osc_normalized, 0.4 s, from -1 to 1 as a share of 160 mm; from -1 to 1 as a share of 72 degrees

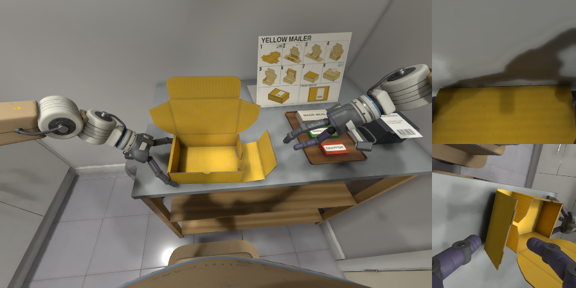R 368 -243 947, 3 71 -70, -16 70 70, 53, tips 0 -35 146, 0 34 146. L 405 100 837, -4 -71 -71, 100 -5 0, 126, tips 0 79 143, 0 -79 143. Base. Head -5 52. Camera 102 -7 1304, 62 -5 -79, -8 -100 0

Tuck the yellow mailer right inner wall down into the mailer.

[-0.025, -0.028, -0.340, 0.204, 0.409, -0.315, 0.15, 0.000, 0.000, 0.000, 0.000, 0.000, 0.000, -0.001, -0.002, 0.001, 0.000, 0.000, 0.000, -1.00, 0.000, 0.000, 0.000, 0.000, 0.000, 0.000, 0.000, 0.000, 0.000, 0.000, 0.000]
